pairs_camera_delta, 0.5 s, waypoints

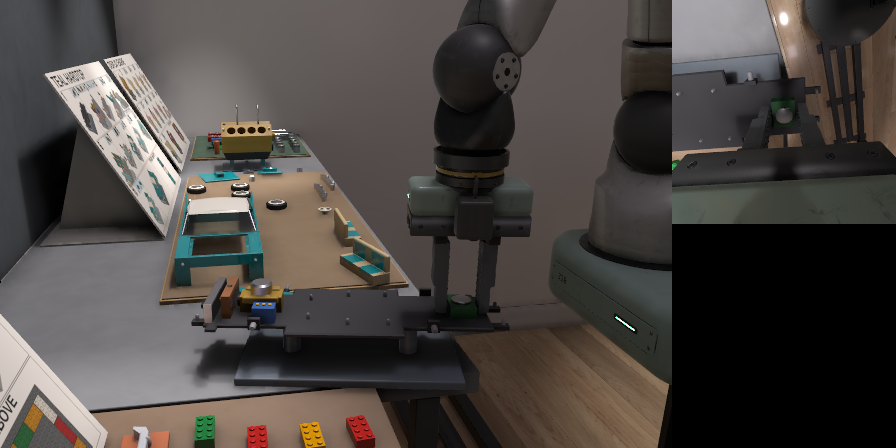R 126 75 615, 0 95 30, 100 1 -3, 30. Base. Camera 323, 0 -95 -30

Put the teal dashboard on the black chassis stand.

position x=-22 y=-35 z=+0 rotation rx=+0.0 ry=-7.2 rz=-2.2
